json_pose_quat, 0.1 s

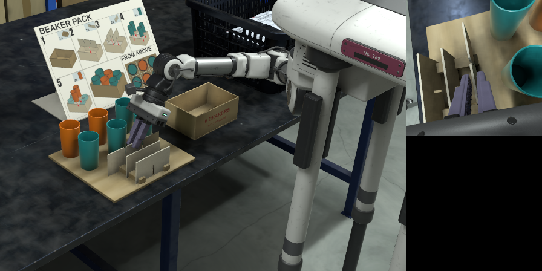R 621 235 858, -2 53 -85, 100 4 1, 10. Camera -577 1232 1842, 59 -62 -52, -70 -71 6
{"arm": {"position": [0.621, 0.235, 0.858], "rotation": [0.198, -0.664, -0.694, -0.194], "gripper": 0.010}}

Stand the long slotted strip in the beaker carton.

{"arm": {"position": [0.621, 0.237, 0.854], "rotation": [0.197, -0.664, -0.695, -0.194], "gripper": 0.007}}
